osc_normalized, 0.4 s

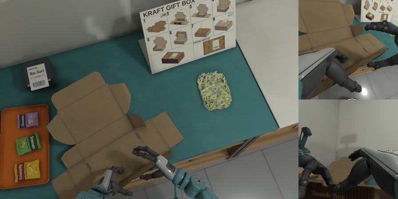R 427 -52 100, 37 86 -36, 71 -1 70, 96, tips 17 -9 123, 21 106 124, 4 106 125. L 391 16 40, -23 -67 -70, -94 -4 35, 90, tips 15 6 124, 21 -100 126, 5 -98 125. Base. Camera 185 -13 1338, 36 -12 -93, -30 -95 0

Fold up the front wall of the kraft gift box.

[-0.009, -0.096, -0.085, 0.040, -0.048, 0.022, -1.00, 0.000, 0.000, 0.000, 0.000, 0.000, 0.000, 0.000, 0.000, 0.000, -0.028, -0.002, 0.012, 0.000, 0.000, 0.000, -1.00, 0.000, 0.000, 0.000, 0.001, -0.027, -0.006, -0.007, -0.038, -0.014, 0.000, 0.000, 0.000]
